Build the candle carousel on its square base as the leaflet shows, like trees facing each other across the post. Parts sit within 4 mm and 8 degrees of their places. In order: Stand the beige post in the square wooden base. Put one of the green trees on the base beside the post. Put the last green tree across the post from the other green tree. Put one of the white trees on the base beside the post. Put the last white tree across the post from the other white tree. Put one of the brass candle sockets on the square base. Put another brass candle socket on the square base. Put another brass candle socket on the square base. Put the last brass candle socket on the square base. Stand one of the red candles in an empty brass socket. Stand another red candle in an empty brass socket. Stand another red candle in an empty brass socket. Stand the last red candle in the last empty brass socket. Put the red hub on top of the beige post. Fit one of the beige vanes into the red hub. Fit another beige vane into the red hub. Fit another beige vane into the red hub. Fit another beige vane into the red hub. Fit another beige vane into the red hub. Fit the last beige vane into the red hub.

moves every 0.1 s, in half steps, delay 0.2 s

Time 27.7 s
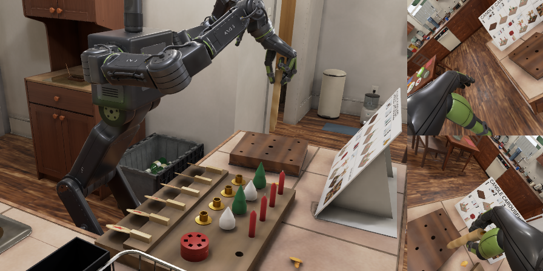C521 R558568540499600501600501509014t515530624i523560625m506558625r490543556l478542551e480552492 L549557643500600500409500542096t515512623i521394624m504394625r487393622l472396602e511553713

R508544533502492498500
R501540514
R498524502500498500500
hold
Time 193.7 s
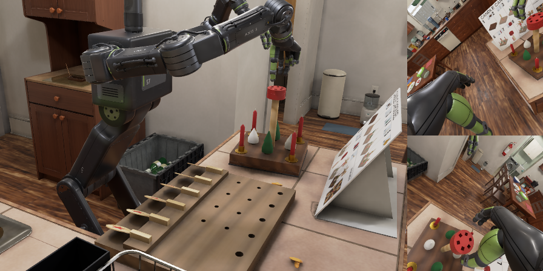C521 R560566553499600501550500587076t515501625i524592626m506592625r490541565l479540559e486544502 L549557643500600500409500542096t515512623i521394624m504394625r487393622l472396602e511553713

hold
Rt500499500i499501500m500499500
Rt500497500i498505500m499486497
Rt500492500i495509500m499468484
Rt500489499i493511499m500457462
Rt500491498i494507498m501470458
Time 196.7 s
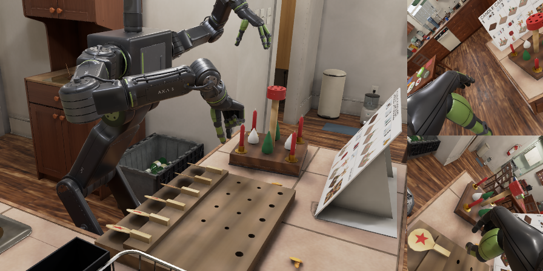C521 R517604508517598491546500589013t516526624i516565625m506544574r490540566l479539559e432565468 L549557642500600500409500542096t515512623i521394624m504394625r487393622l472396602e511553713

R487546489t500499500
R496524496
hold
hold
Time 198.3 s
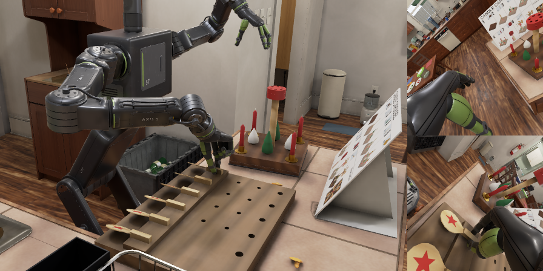C521 R512623504518598491545500589004t515532624i516557626m506544575r490540567l479539560e422571468 L549557643500600500409500542096t515512623i521394624m504394625r487393622l472396602e511553713

Rt502514496i502488495l501500497
Rm500500497r500500497l501500497
Rt501513496i502488496m500500497r500500497
Rm500500497r500500497l500500497
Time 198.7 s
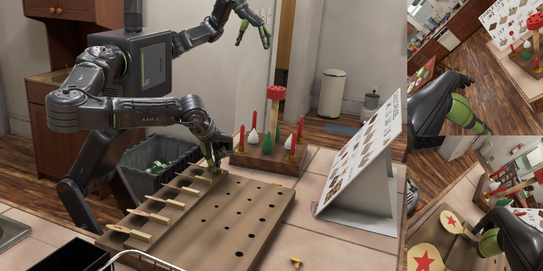C521 R512623504518598491545500589001t515534624i516556625m506544572r490540564l479539557e422572468 L549557642500600500409500542096t515512623i521394624m504394625r487393622l472396602e511553713

R498496500m500500497r500500497
R498488500
R498474500t502513496m500500497r500501497l500501498e498486498
R500460502
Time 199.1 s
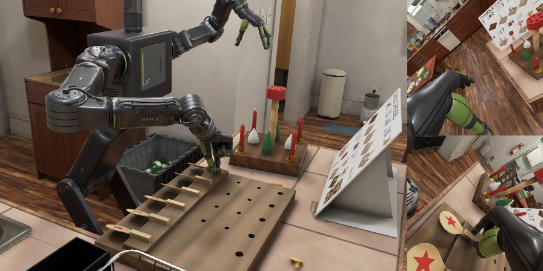C521 R512623504518598491545500589001t515534624i516556626m506544568r490540560l479539554e422571468 L549557642500600500409500542096t515512623i521394624m504394625r487393622l472396602e511553713

R503450508500498500500m500500497
R514436521500492500500m500500497r500501499l500501499
R526422534500486500500
R537416545502482500500
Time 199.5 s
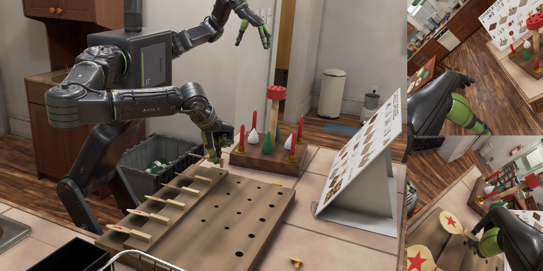C521 R513614505518598491544500590001t515534624i516556626m506544565r490541558l479540552e423569467 L549557642500600500409500542096t515512623i521394624m504394625r487393622l472396602e511553713

R544416555502480500500m500501499r499501499l500501499
R548420561500478500500e587470512
R551424563500476500500
R551428565500474500500r500501499
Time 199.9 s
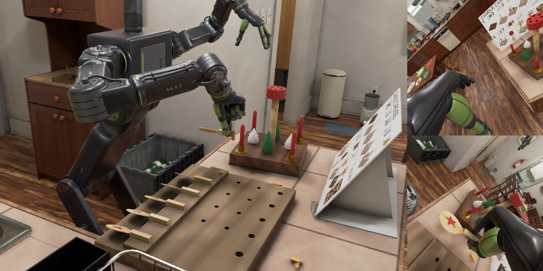C521 R521597515520598494531499595001t515534624i516556626m506545563r490542557l478541551e437565468 L549557642500600500409500542096t515512623i521394624m504394625r487393622l472396602e511553713

R553432566502474498500
R555434566502474498500
R555434566502474500500e590458554
R555436568500474498500e587456562
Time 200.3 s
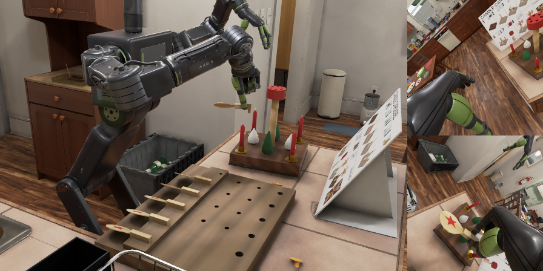C521 R533582530521598498512499599002t515534624i516556626m506545563r490543556l478542551e457559475 L549557643500600500409500542096t515512623i521394624m504394625r487393622l472396602e511554712

R553440566500474498500
R546452561502476500500
R540466551502480500500
R526490534500486498500
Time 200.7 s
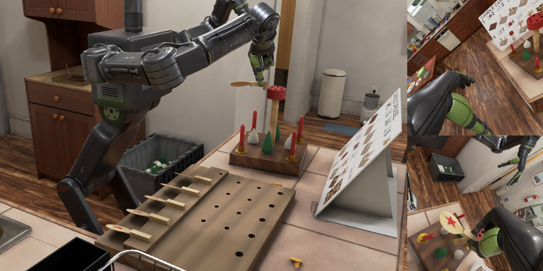C521 R545568545520598503492499600002t515534624i516556626m506545563r490543556l478542551e476550489 L549557643500600500409500542096t515512623i521394624m504394625r487393622l472396602e511553713

R513508517500492498500
R504510506500496498500
hold
hold
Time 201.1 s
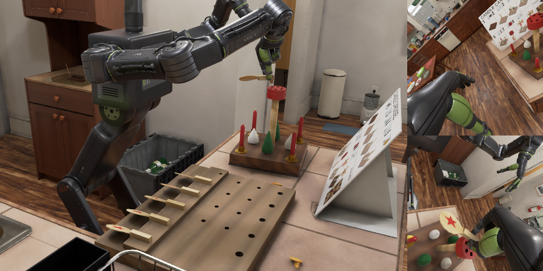C521 R551567552520598505482498598002t515534624i516556626m506545563r490543556l478542551e485548500 L549557643500600500409500542096t515512623i521394624m504394625r487393622l472396602e511553713

hold
R494502496502502500500
R491506493502502502500
R493508492502502502500
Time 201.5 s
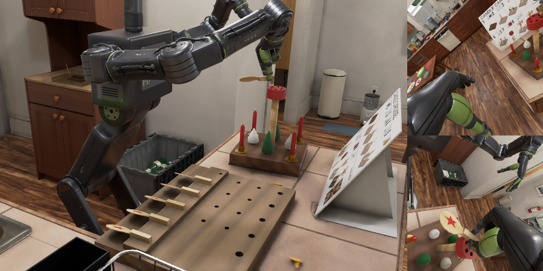C521 R551567552520598505482498598002t515534624i516556626m506545563r490543556l478542551e486548500 L549557643500600500409500542096t515512623i521394624m504394625r487393622l472396602e511553713

R496508498
R500508502
R502508504
R500508502
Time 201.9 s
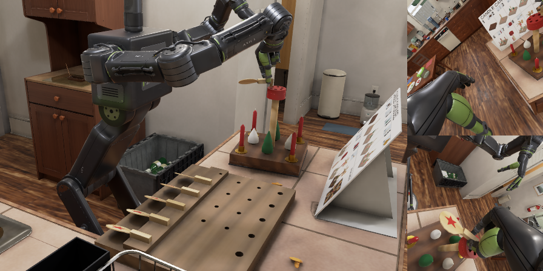C521 R551570552520598506484497599002t515534624i516556626m506545563r490543556l478542551e485550499 L549557643500600500409500542096t515512623i521394624m504394625r487393622l472396602e511553713

R496504498
hold
R496498498
hold
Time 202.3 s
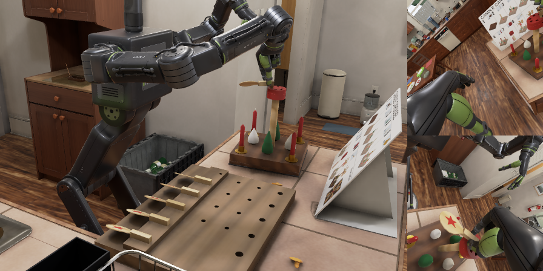C521 R551571552519598506483497599002t515534624i516556626m506545563r490543556l478542551e485551499 L549557643500600500409500542096t515512623i521394624m504394625r487393622l472396602e511553713

R496498500
R496500500
R496506498
R496510498
hold
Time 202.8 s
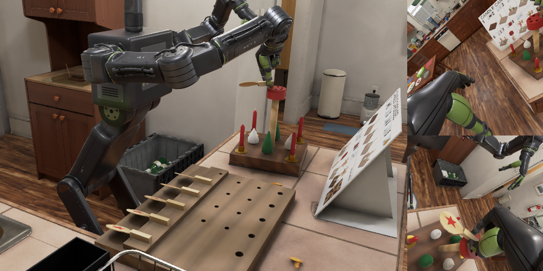C521 R551572552520598506483497599002t515534624i516556626m506545563r490543556l478542551e485551499 L549557643500600500409500542096t515512623i521394624m504394625r487393622l472396602e511553713

R498502498
hold
hold
R496498500t502510497i502491497
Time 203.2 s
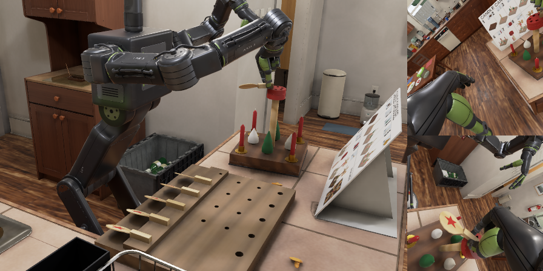C521 R551573552520598506483497599002t515534624i516556626m506545563r490543556l478542551e485552498 L549557643500600500409500542096t515512623i521394624m504394625r487393622l472396602e511553713

Rt501503499i501497499
Rt500499500i500501500
Rt500497500i499503500
Rt500495500i499505500
Rt500491500i499511499m500498503r500500503l500498504
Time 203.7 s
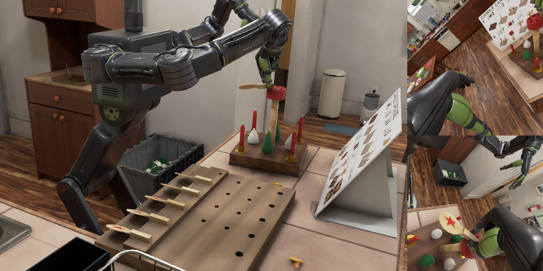C521 R551573552520598506483497599003t515533624i517557626m506545563r490543556l478542551e485552498 L549557643500600500409500542096t515512623i521394624m504394625r487393622l472396602e511553713

Rt500495500i499509500m500499503r500499504l500499503
Rt500499500i499505500m500499507r500498507l501498506
R496494498t500501500r500499504l501500503
R496480498r500500503l500500503e502484506
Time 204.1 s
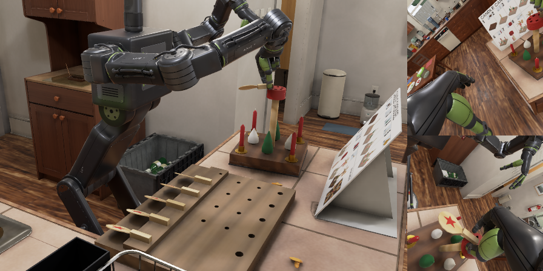C521 R551573552520598506483497599015t515525624i515567625m506544565r490542558l478540553e485552498 L549557643500600500409500542096t515512623i521394624m504394625r487393622l472396602e511553713

R496466496m500500502r500500502l500500502e498476506
R491464489500502500500m500500502r500500502l500499503
R488470477500506502500m500500502r500500502l500500501
R491484455500510504500m500500502l501500501
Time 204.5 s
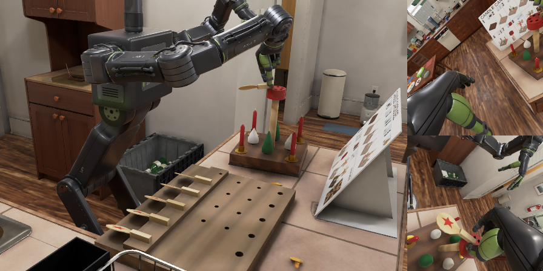C521 R551570552520598506484497599014t515526624i515568625m507543570r490541563l478540558e485549499 L549557643500600500409500542096t515512623i521394624m504394625r487393622l472396602e511553713

R491498436498512504500m500500502r500499501
R491512424498514504500
R486520421498516504500m499501502
R471526430498516506500e457514459
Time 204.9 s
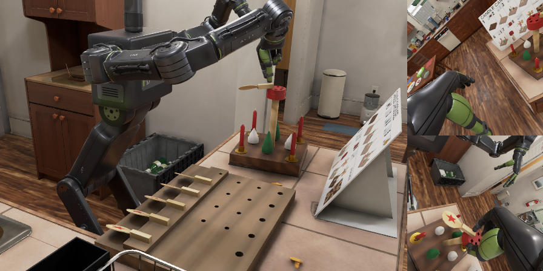C521 R550566543518598504490497599014t515526624i515568625m507543573r490541566l479539559e482548496 L549557643500600500409500542096t515512623i521394624m504394625r487393622l472396602e511553713

R452530441498516506500e444516450
R434538447500518506500e428526441
R420544450500520506500
R418548450500520506500
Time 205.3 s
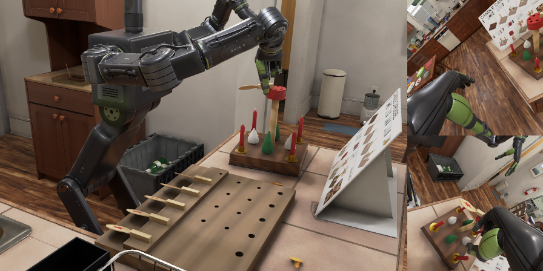C521 R544572527514599501502498600015t515526624i515568625m506544574r490540566l479539560e473551486 L549557643500600500409500542096t515512623i521394624m504394625r487393622l472396602e511554713

R420550448500520506500
R428552443501520508500
R433554439501520508500
R439558434501520508500e420520480
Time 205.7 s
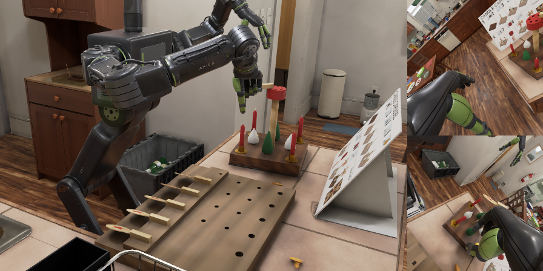C521 R528583516510599500518498598015t515526624i515568625m506544574r490540566l479539560e454559473 L549557643500600500409500542096t515512623i521394624m504394625r487393622l472396602e511553713

R441560432500520506500e423516485
R445564434500520506500e429518491
R449568437502518506500e433514495
R458570445502516506500e446512498
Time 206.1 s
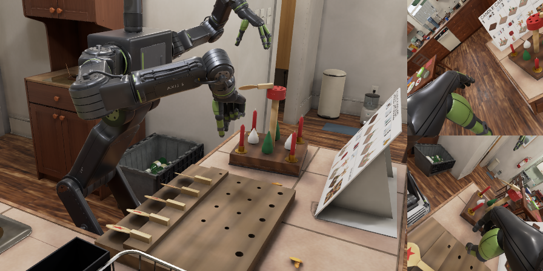C521 R514596501505600499533499594015t515526624i515568625m506544574r490540566l479539560e435564468 L549557642500600500409500542096t515512623i521394624m504394625r487393622l472396602e511553713

R465570456500512504500e462518501
R478558473500508502500
R489542487
R496524496
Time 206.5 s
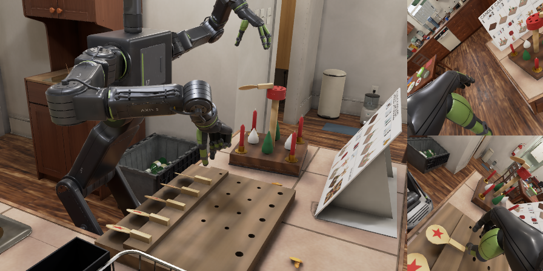C521 R505612489500600500544500590015t515526624i515568625m506544574r490540566l479539560e423567467 L549557642500600500409500542096t515512623i521394624m504394625r487393622l472396602e511554712

hold
hold
hold
hold
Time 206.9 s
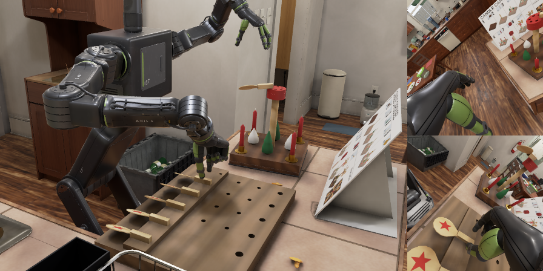C521 R504618487500600500545500589015t515526624i515568625m506544574r490540566l479539560e422569467 L549557642500600500409500542096t515512623i521394624m504394625r487393622l472396602e511553713

hold
R500498502
hold
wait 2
R498510500t500505500i500494500
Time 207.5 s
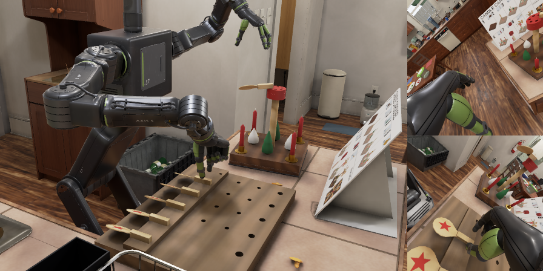C521 R504618487500600500545500589015t515526624i515568625m506544574r490540566l479539560e422569467 L549557642500600500409500542096t515512623i521394624m504394625r487393622l472396602e511553713

R498524500
R498526500t500505500i500494500
R498520500t500504500i501494500
R498512500t500504500i501494500
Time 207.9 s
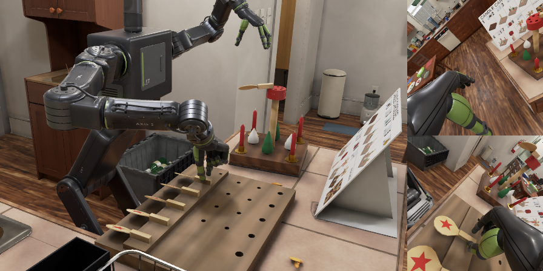C521 R504621487500600500545500589008t515530624i515563626m506544575r490540566l479539560e422570468 L549557642500600500409500542096t515512623i521394624m504394625r487393622l472396602e511553713

R498502502498502500500t500504500i501494500
Rt500499500i501494500
R498500500500500500500t500502499i500497499
Rt501508498i501493497m500500498r500500499l500500499
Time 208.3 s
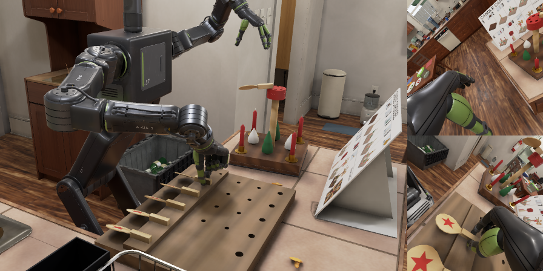C521 R504623487500600500546500589003t515533625i516558626m506544575r490540566l479539560e422570468 L549557642500600500409500542096t515512623i521394624m504394625r487393622l472396602e511553713

Rt501514496i501490496m501500497r500500497l500500497
Rt501515495i502487495m501500497
Rm500500497r500500497l501500497
Rm500500497r500500497
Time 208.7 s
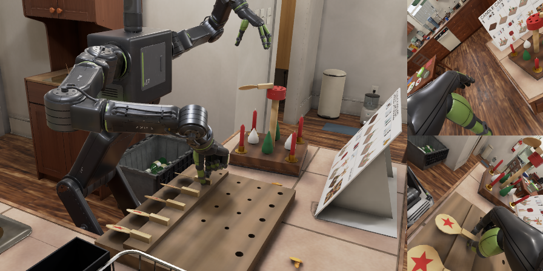C521 R504623487500600500546500589001t515534624i516556626m506544572r490540564l479539558e422570468 L549557642500600500409500542096t515512623i521394624m504394625r487393622l472396602e511553713

Rt501513496m500500497l501501498
Rm500500497r500500497l500500498
hold
R498496500m500500497r500501497l500500498
R498486500
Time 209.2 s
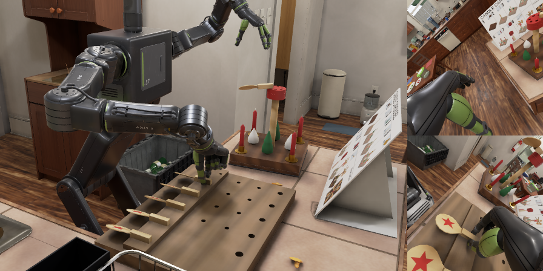C521 R504623487500600500546500589001t515534624i516556626m506544568r490540560l479540554e422570468 L549557642500600500409500542096t515512623i521394624m504394625r487393622l472396602e511553713

R498474502m500500497l500501498
R498462502
R500454504t502513496m500501498r499501499l500501499
R505434510
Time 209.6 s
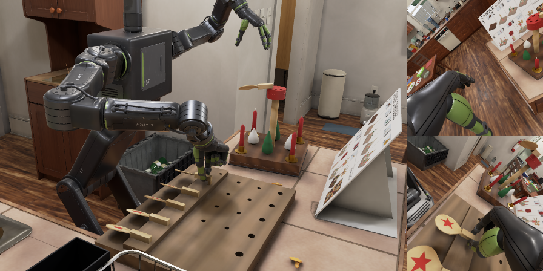C521 R504620487500600500546500589001t515534624i516556626m506544565r490541557l479540552e422570468 L549557642500600500409500542096t515512623i521394624m504394625r487393622l472396602e511553713

R511416517500502500500
R518408529502506500500m500500499r500502499l500501499e524474498
R527406540502506500500e532468498
R534410550502508500500
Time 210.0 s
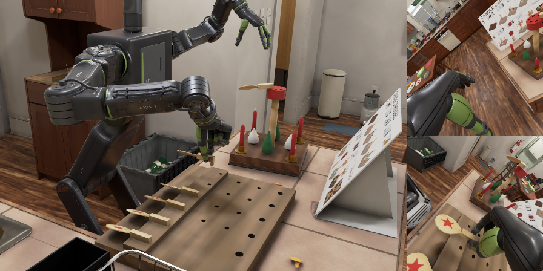C521 R506607489500600500547500589002t515534624i516556626m506545563r490541557l478541551e423567467 L549557642500600500409500542096t515512623i521394624m504394625r487393622l472396602e511553713

R538418555502508502500
R542422561502508500500
R547428565500510500500
R547434569502512500500
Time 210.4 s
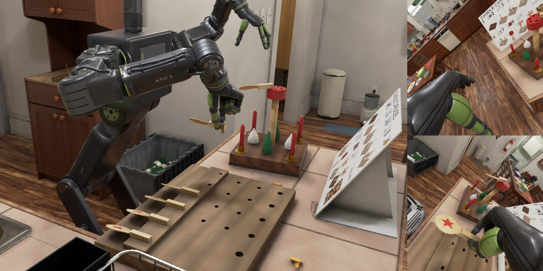C521 R514586501499600501552499585001t515534624i516556626m506545563r490543556l478542550e432561468 L549557642500600500409500542096t515512623i521394624m504394625r487393622l472396602e511553713

R549436571502512500500
R551440573502512500500e562462522
R551444575502512498500e564458528
R551448575502512498500e562460532
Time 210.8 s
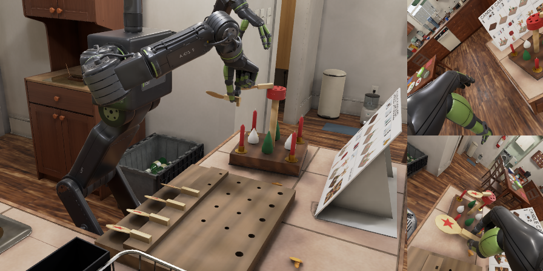C521 R525572516499600502559499580001t515534624i516556626m506545563r490543556l478542550e446554471 L549557642500600500409500542096t515512623i521394624m504394625r487393622l472396602e511553713

R553452574502512500500
R556454576502512500500
R556460578502512498500
R556468580502512498500
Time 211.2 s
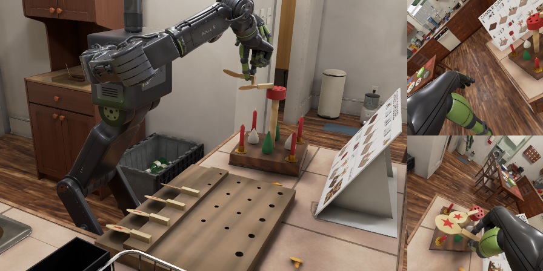C521 R537561533499600503567498575001t515534624i516556626m506545563r490543556l478542550e460545479 L549557643500600500409500542096t515512623i521394624m504394625r487393622l472396602e511553713

R554478578502512498500e554468554
R545494567502512498500
R536510552502510498500
R525528536502506498500
